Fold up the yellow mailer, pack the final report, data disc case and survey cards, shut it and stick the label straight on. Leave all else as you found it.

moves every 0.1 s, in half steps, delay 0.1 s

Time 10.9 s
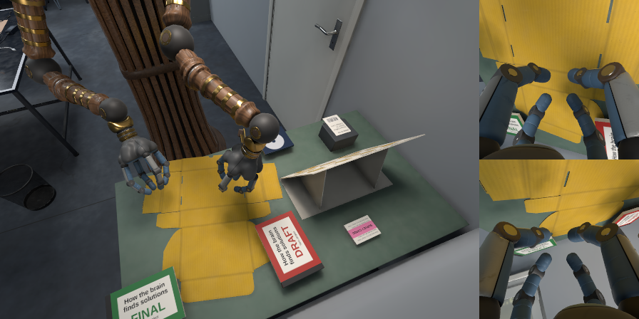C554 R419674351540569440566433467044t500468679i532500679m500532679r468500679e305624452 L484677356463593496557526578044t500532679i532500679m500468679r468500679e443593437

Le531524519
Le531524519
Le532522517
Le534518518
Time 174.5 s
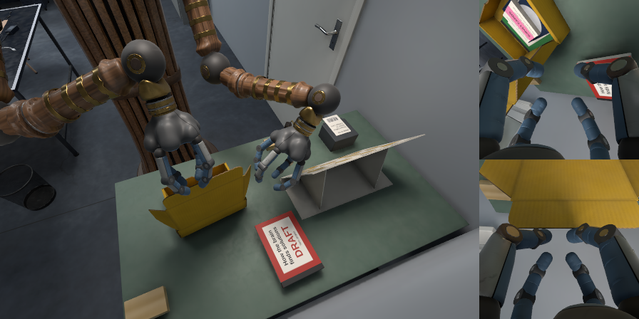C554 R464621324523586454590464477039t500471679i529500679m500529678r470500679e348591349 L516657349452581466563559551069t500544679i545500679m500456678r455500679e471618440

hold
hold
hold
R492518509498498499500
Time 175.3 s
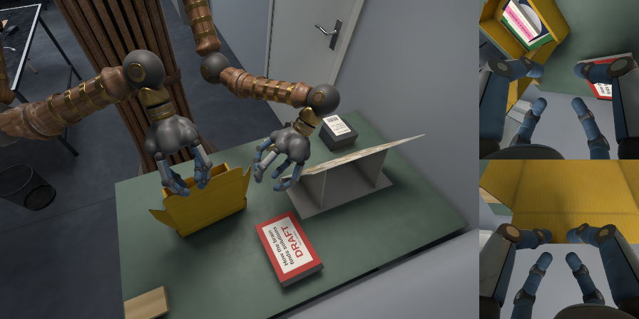C554 R462628326524585453590463479039t500471679i529500679m500529678r470500679e344596352 L515657349452581466563559551069t500544679i545500679m500456678r455500679e471618440

R499516502e498500499
R499506502
L499498502
hold
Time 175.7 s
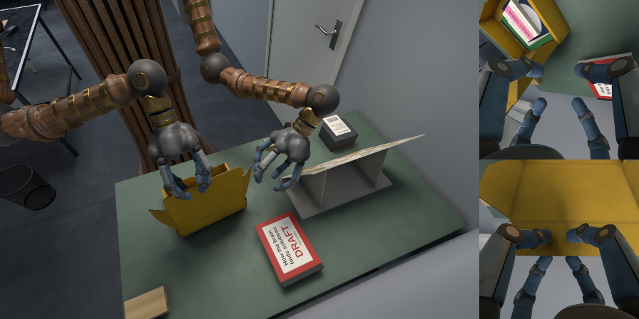C554 R462632326524585453590463479039t500471679i529500679m500529678r470500679e343597353 L515657349452581466563559551069t500544679i545500679m500456678r455500679e471618440

hold
hold
R498500503497500498500t500503500i497500500m500498501r503500500
R497502505495500497500t500505500i495500500m500496501r506500500
R496500507493500496500t500505500
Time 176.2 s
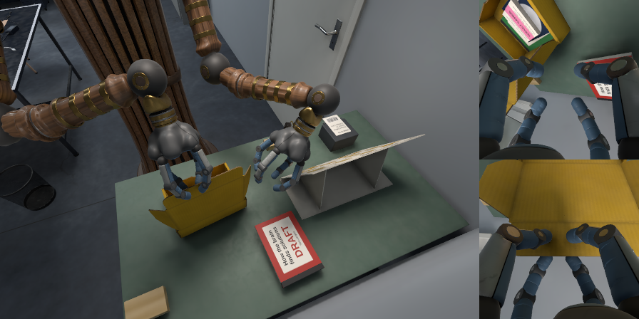C554 R462633326525584452590462480037t500472679i528500679m500529679r472500679e343597353 L515657349452581466563559551069t500544679i545500679m500456678r455500679e471618440

R493500508490500494500t500505500i495500500m500494500r506500500
R491502511487500495500t500505500i495500500m500494500r506500500
R493500512487500495500t500505500i495500500m500494500r506500500
R492500514486500492500t500505500i495500500m500494499r506500499
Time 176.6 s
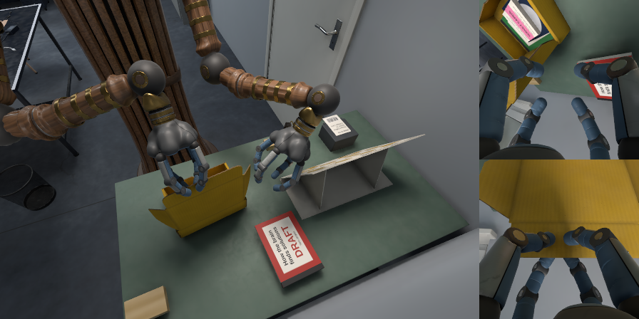C554 R461633328528579445589457483024t500479679i522500679m500522680r478500680e340599355 L515657349452581466563559551069t500544679i545500679m500456678r455500679e471618440

R491502516486500492500t500505500i494500500m500493499r507500499
R491504516486500492500t500505500i500500499m500498499r501500499
R491506516485500494500t500504498i493500496m500492496r508500496
R491506516485500494500t500512492i481501488m501479487r521499487
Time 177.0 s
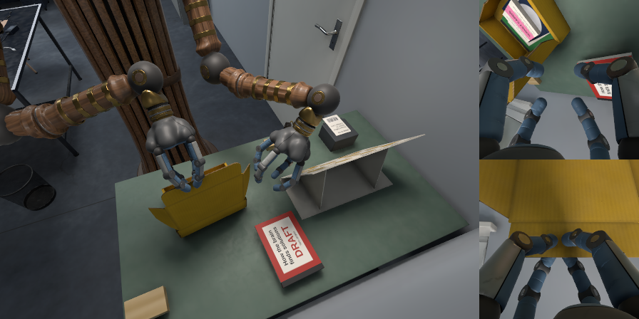C554 R459633330532571438586450488017t500484680i519500679m499521680r480501680e336602358 L515657349452581466563559551069t500544679i545500679m500456678r455500679e471618440

R493506517486500492500t500519487i471500481m501467478r533498478
R492506514488500493500t500521485i470502480m502466476r534498476
R493506512490500494500t500519487i475504483m502469478
R495502509i476505484m503471479r530497478
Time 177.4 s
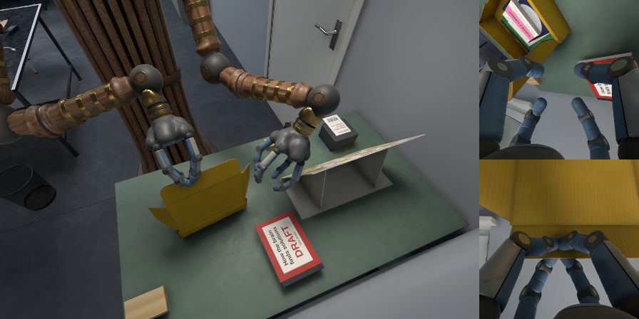C554 R458635333535564432584446492007t500488676i511497675m498514677r486502677e332605361 L515657349452581466563559551069t500544679i545500679m500456678r455500679e471618440

R498500503497500498500m503472480r529497479
Rm503473481
hold
Rt500517489i476506484r529496480
hold
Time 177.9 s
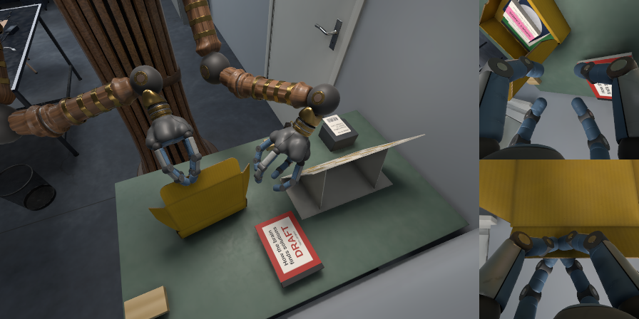C554 R458635334536563431583445493006t500488676i511497675m498514676r487502677e331606362 L515657349452581466563559551069t500544679i545500679m500456678r455500679e471618440

hold
Ri476507484r529495480
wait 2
R495506509487500495500i476508483m504473481r529494479
R490514517480500491500e482506511
R487522523478500490500t500517488i476509483e480508511
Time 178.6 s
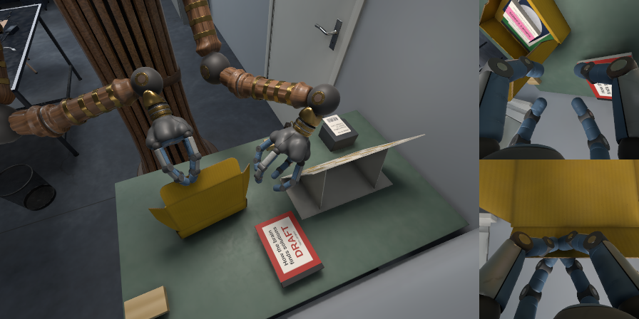C554 R457636335537559428582443496005t500488676i511497675m499513676r487501677e331606362 L515657349452581466563559551069t500544679i545500679m500456678r455500679e471618440

R488528521481500489500e483510513
R490532517488500493500e488510514
R495532513493500496500r526494481e494506510
R498534508t500517488i476501482m502475483r525494482
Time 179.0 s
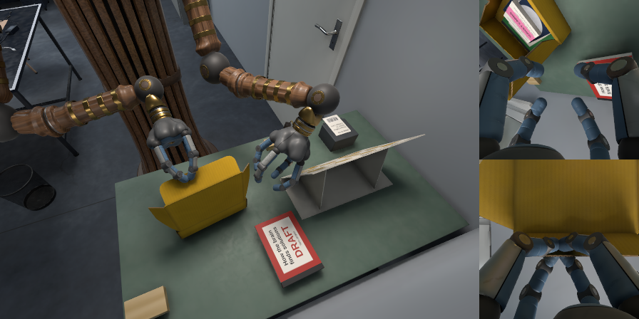C554 R455640338540548422578438503003t500489675i510499674m500512675r489501675e327608365 L515657349452581466563559551069t500544679i545500679m500456678r455500679e471618440

R498536503m502476484
R500538500500500500500
R503538495500500500500t500517488m502474481r527498480
hold
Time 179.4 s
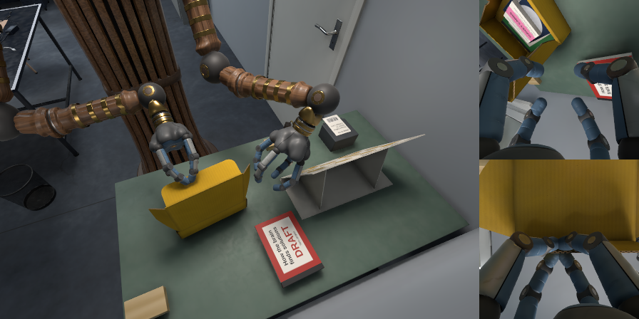C554 R455644338541544420577436505005t500488676i511497675m497512676r487502676e326608366 L515657349452581466563559551069t500544679i545500679m500456678r455500679e471617439

R498522499
hold
hold
R501530498501500503500t500516490i478502485m504475484r526496483
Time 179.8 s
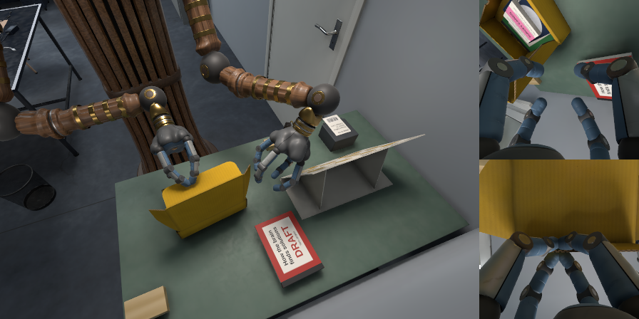C554 R455646338542542420576435506006t500488676i511498675m496513675r487504676e326609367 L515657349452581466563559551069t500544679i545500679m500456678r455500679e471617439

R503544495496500500500t500511493i484502489m504481489r520496488
R503550490496500500500t500509495i488503492m504485492r517496491
R505552487499500502500t500508495i490503493m505487493r515495492
R506550485501500503500t500507496i492503495m506488495r514494494
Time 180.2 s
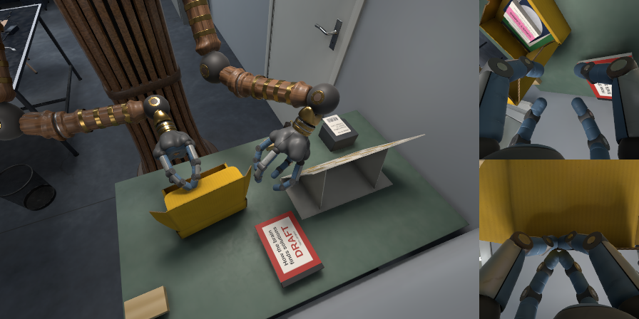C554 R456650336543534417574433511011t500486678i512497676m493516677r483507677e327610368 L515657349452581466563559551069t500544679i545500679m500456678r455500679e471617439

R506544485502500504500t500506496i493503496m508487495r514492494
R504536489505500503500t500506496i494503496m509487495r514491494
R502528492t500506496i494503496m510486494r514490493
R502510497t500502499m502493497r507498496
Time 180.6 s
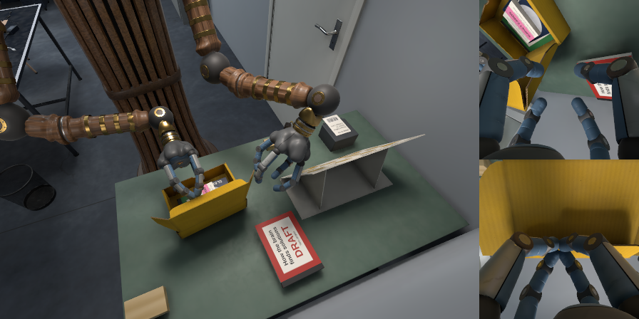C554 R458657333543532416573433512004t500488676i511500675m499512676r488501676e328611369 L515657348452581466563559551069t500544679i545500679m500456678r455500679e471618439

Rm500495497r505499497
Rt500499503i502500504m500500503r499499503
R499500502t500500503r499500503
Rt500502502i500500503m500499502r501500502
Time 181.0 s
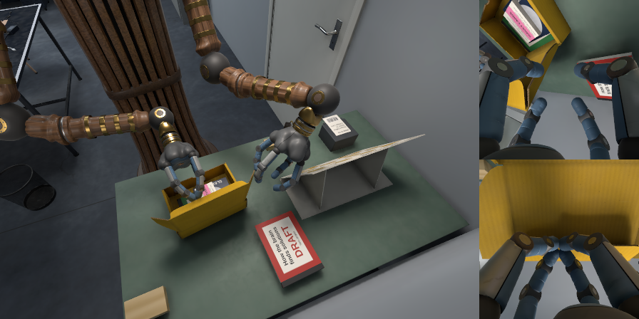C554 R458657333543534416574433511006t500487678i513500677m499513678r487500678e328611369 L515657349452581466563559551069t500544679i545500679m500456678r455500679e471618440

R499498502500500500500t500505500i496500500m501496500r504500500
R499498502t500506500i495500500m501495500r505500500 L501498503
R502498501t500506499i494500499m500494499r506500499
Rt500503498i497500498m500497498r504500498
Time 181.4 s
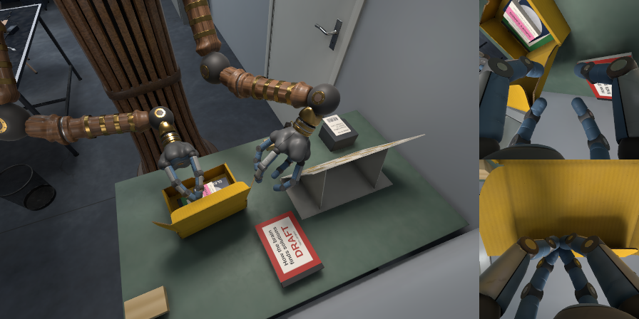C554 R458657332543534416574433511003t500489681i512500680m500512680r488500680e328611369 L516657349452581466563559551069t500544679i545500679m500456678r455500679e471618440

R500500500t500507496i491500496m500491496r508500496
Rr509500496
Rm500491496
Rt500507497
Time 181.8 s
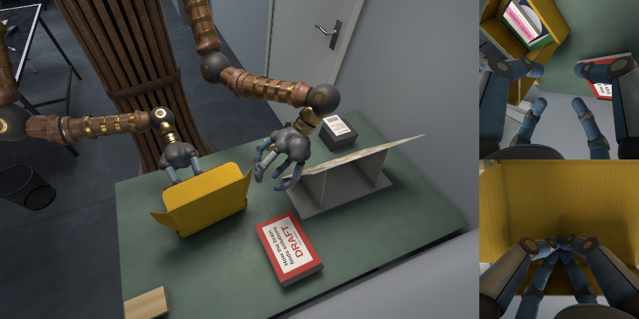C554 R459657332543534416574433511002t500490680i511500680m500511681r488500680e329611369 L516657349452581466563559551069t500544679i545500679m500456678r455500679e471618440

R493488512503500502500t500503498i496500497m500496497r504500497
R484470532509500505500t500487501i511500499m500511499r489500499
R481452537510500506500t500477499i528500500m500528500r472500500
R485444526512500507500t500468499i532500499m500532499r468500499
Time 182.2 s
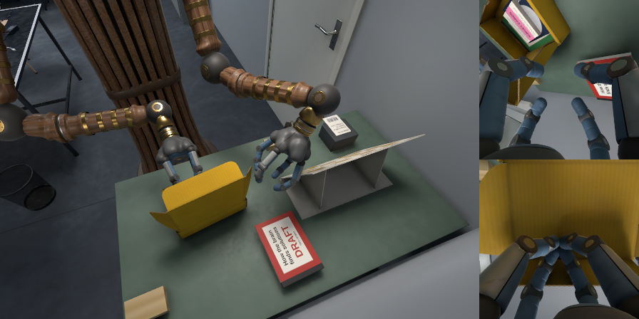C554 R456653336542538418575435508011t500484681i515500679m500515679r485500679e327611369 L516657349452581466563559551069t500544679i545500679m500456678r455500679e471618440

R493442512513500505500r471500499
R498444503515500506500t500487499r480500498
R496448507516500509500r486500499
R488452521517500510500e510494490
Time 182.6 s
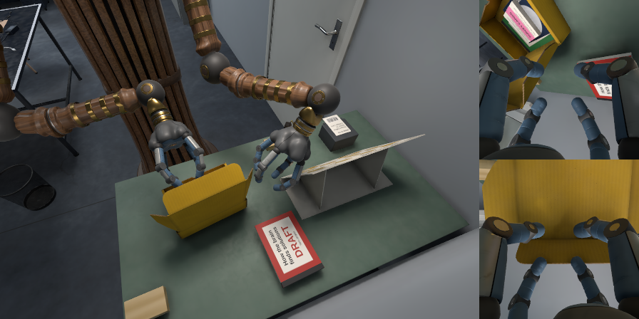C554 R455642339540549423579438502068t500456679i544500679m500544679r453500678e326609367 L516657349452581466563559551069t500544679i545500679m500456678r455500679e471618440

R483458534521500512500r499500501e513498494
R481460537524502514500r506500501e519502499
R471468522525496512500r507500501
R455484495522488506500
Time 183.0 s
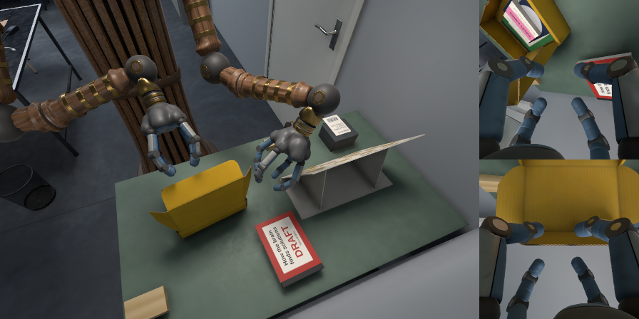C554 R451633346536565433584446493069t500456679i545500679m500544679r451500679e328609366 L516657349452581466563559551069t500544679i545500679m500456678r455500679e471618440

R438494471519480499500r503500500
R426496460520474498500 L497498501
R418494455523472500500
R411494454526470499500
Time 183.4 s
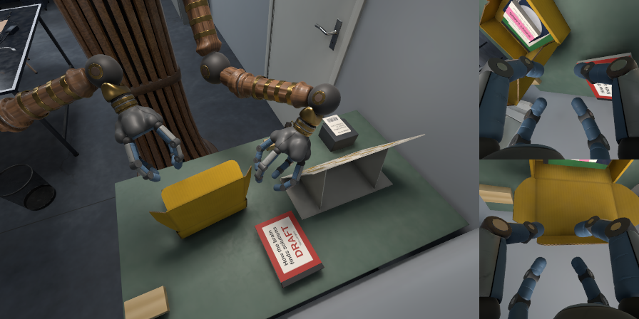C554 R438632340544574449585448498069t500456679i545500679m500545679r455500679e309602363 L516657349452581466563559551069t500544679i545500679m500456678r455500679e471617440

R410496453526468499500
R415498451526468499500
R424502452526468499500
R441514445526470499500
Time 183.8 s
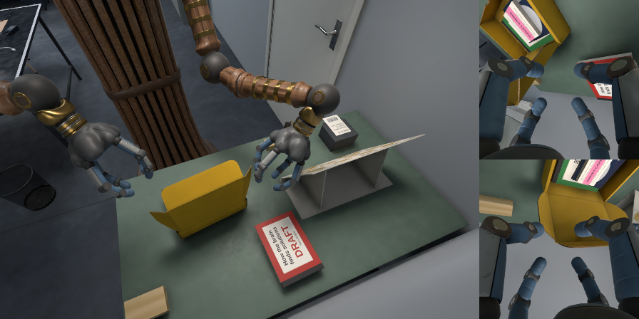C554 R420632331554581475584447508069t500456679i545500679m500545679r455500679e282583361 L515657349452581466563559551069t500544679i545500679m500456678r455500679e471617440

R469534434524472498500
R496552426523474497500
R521564427520476498500
R536568433516480500500
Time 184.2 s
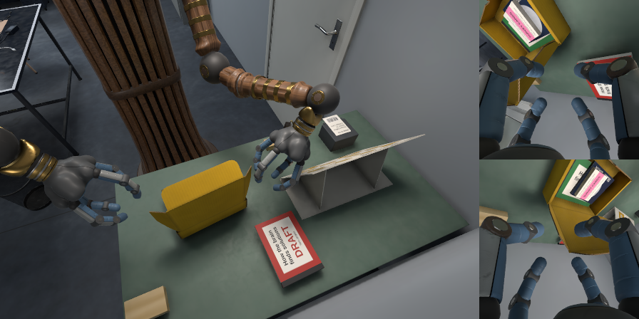C554 R415641317557582502581443516069t500455679i545500679m500545679r455500679e277567354 L515657349452581466563559551069t500544679i545500679m500456678r455500679e471617440

R538564446512484500500
R532554456510488499500 L500498504
R523540467507490500500
R515528478504494500500
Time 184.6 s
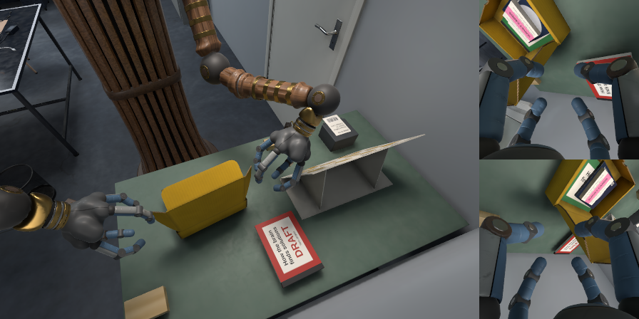C554 R423654306557580517578441520069t500455679i545500679m500545679r455500679e294572347 L516657349452581466563559551069t500544679i545500679m500456678r455500679e471618440

R508512491e528502488
R502502501
R498498503497500501500
hold
